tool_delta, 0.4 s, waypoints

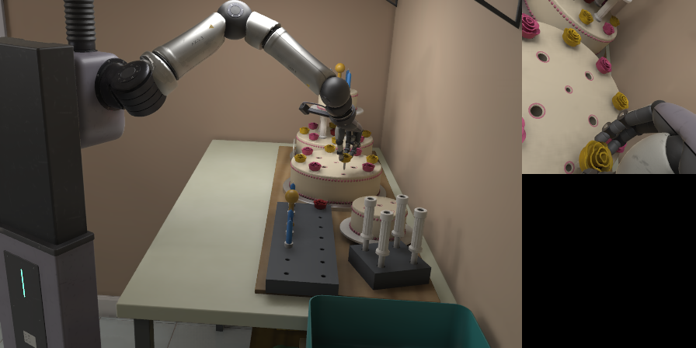R 230 397 1333, 0 100 0, 63 0 78, 24, tips 12 21 104, 20 57 105, 5 58 105, -9 35 48. Base. Camera 547, 1 32 95, 100 -3 0

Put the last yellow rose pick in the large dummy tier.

R500499519500500500485t502521494i498489497m500491497r500499501 B500500500
